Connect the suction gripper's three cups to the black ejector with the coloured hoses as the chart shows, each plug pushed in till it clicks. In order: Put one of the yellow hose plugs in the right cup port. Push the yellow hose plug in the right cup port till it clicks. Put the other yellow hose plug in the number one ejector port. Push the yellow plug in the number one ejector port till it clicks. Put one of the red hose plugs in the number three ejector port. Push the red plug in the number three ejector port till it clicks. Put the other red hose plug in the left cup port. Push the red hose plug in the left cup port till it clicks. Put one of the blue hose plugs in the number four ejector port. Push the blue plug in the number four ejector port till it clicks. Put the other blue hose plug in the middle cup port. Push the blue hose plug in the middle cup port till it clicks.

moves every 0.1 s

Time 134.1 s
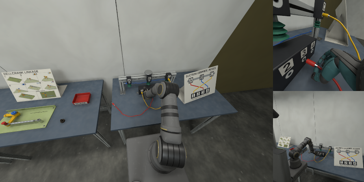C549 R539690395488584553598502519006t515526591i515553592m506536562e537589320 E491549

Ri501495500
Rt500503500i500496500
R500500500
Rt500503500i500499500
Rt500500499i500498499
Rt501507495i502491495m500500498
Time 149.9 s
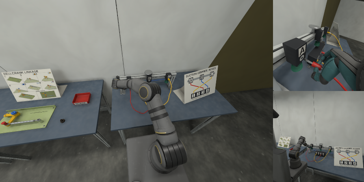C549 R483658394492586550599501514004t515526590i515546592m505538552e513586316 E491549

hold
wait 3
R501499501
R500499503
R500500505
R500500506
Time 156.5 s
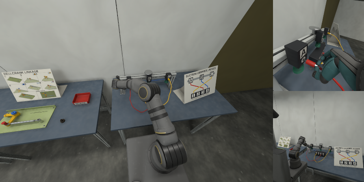C549 R483657395492584553599500514000t514529591i516545592m505537554e513586316 E491549

R500500508t500502499i500497499m500500502
R500500509i500498499m500500503
R499500511m500500503
R499500512m500500503
R499500514
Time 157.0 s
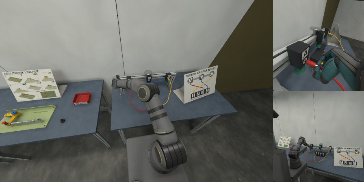C549 R482657398492584554599500514000t513529590i516546591m505537557e512588318 E491549

R499501513t502504499i501495498m500500501
R499500511m500500498
hold
R500500508t502505499m500500497
Ri501495498
Rm500500498
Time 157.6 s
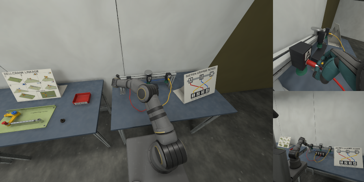C549 R482657400492584553599500514000t513529590i516546591m506537555e511590318 E491549

Rm500501498
Rt502505498i501494498
R500500505
R501500502m500500499
R501500499
R502501497
R501501497t502504499i501496499m500500501
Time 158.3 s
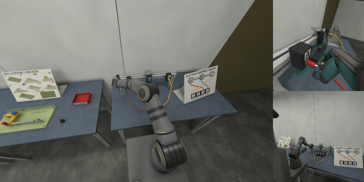C549 R482657398492584554599500514000t514529590i516545592m506538553e512588317 E491549

Rt501503499i501497499m500500502
R501500498i500498499m500499503
R501500499m500499503
Rt500502499m500499503
Ri500499499
Rt499500500i500502500m500500502
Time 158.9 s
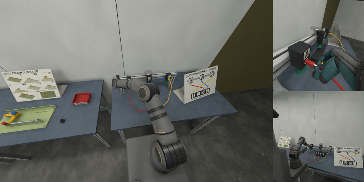C549 R482657397492584553599500514000t515528591i516545592m506536557e512588317 E491549

Rt499495501i499509500m500500502
Rt499492501i499513500
Rt499492501m500500502
Rt499495500i499506500m500500504
Rt500498499
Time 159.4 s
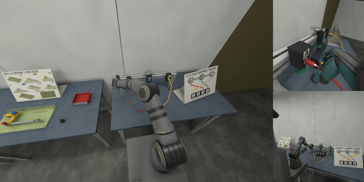C549 R483658397492584553599500514014t514520592i515558592m506536561e512588317 E491549

hold
R501499500
R501497499
R501493497
R502483493
R503472489
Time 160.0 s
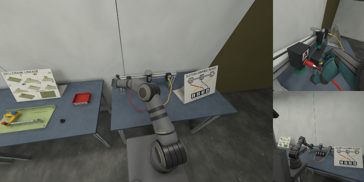C549 R483655396492584554599500515015t514520591i514559592m506536563e513586316 E491549

R503459485e513472487
R503450482e514469484
R503443482500500500500
R504440482
R506441482500501500500
